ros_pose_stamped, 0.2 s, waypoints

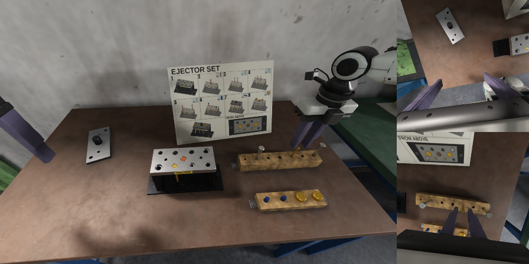R 493 -335 113, 0 0 -100, 7 -100 0, 30. L 346 373 250, 0 0 -100, 0 -100 0, 128. Base. Camera 151 -1 507, 71 0 -71, 0 -100 0
right_pose: {position: {x: 0.4933, y: -0.3354, z: 0.1126}, orientation: {x: -0.999, y: -0.033, z: 0.002, w: 0.000}}
right_gripper: {position: 0.0304}
left_pose: {position: {x: 0.3458, y: 0.3725, z: 0.2500}, orientation: {x: 1.000, y: 0.000, z: 0.000, w: 0.001}}
left_gripper: {position: 0.1280}
base: {forward: 0.0000, left: 0.0000, turn_left: 0.000}

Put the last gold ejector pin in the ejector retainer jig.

right_pose: {position: {x: 0.4933, y: -0.3354, z: 0.1026}, orientation: {x: -0.999, y: -0.033, z: -0.001, w: -0.001}}
left_pose: {position: {x: 0.3457, y: 0.3728, z: 0.2497}, orientation: {x: 1.000, y: 0.000, z: 0.000, w: 0.001}}
base: {forward: -0.0001, left: 0.0000, turn_left: 0.000}
